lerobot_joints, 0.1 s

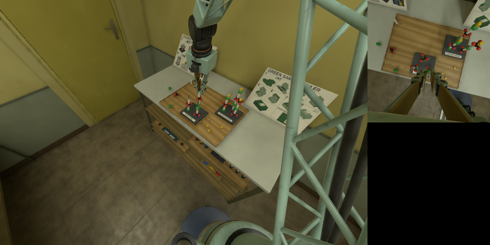R joints -36 31 108 -11 36 58, 658 414 269, 15 -3 -99, -23 -97 0, 13. Torso joints 163. Base. Camera 47 241 784, 54 25 -80, 42 -91 0
{"j1.pos": -36.3, "j2.pos": 30.9, "j3.pos": 107.6, "j4.pos": -10.8, "j5.pos": 36.3, "j6.pos": 58.2, "grip.pos": 7, "t1.pos": 163.4, "forward.pos": 0.0, "left.pos": 0.0, "turn_left.pos": 0.0}

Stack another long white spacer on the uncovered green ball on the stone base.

{"j1.pos": -36.3, "j2.pos": 31.7, "j3.pos": 107.7, "j4.pos": -10.4, "j5.pos": 36.1, "j6.pos": 58.0, "grip.pos": 5, "t1.pos": 163.4, "forward.pos": -0.1, "left.pos": 0.0, "turn_left.pos": 0.0}
